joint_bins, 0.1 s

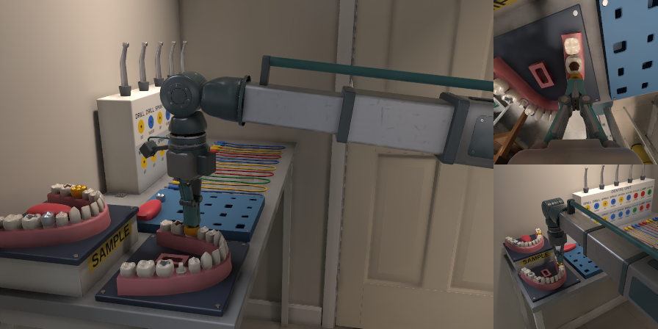R joints -1 96 136 136 0 -96 16, 776 18 926, 0 0 -100, -25 -97 0, 0. Torso joints 585. Base. Camera 538 674 1241, 19 -94 -30, -98 -20 -1

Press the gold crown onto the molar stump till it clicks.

128 129 128 128 128 127 128 0 127 128 128 128
